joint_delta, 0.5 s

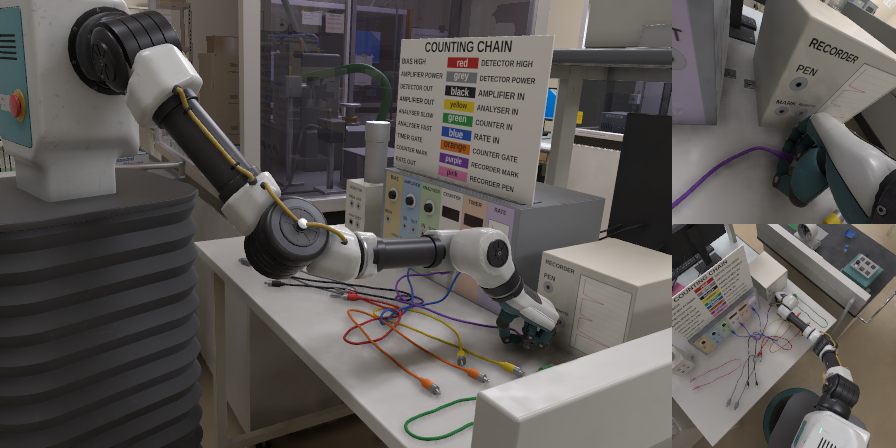R joints 16 39 64 23 -48 41, 493 -589 803, 15 14 -98, 68 -73 0, 1, tips 17 34 106, 18 57 108, 7 45 63, -10 42 57, -22 42 51. Torso joints 380. Base. Camera -395 -961 1266, 70 66 -27, 69 -72 3

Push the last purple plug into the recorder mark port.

R410591599700530247499t501505497i502492495m500500500r500501499l500500500 B500500500
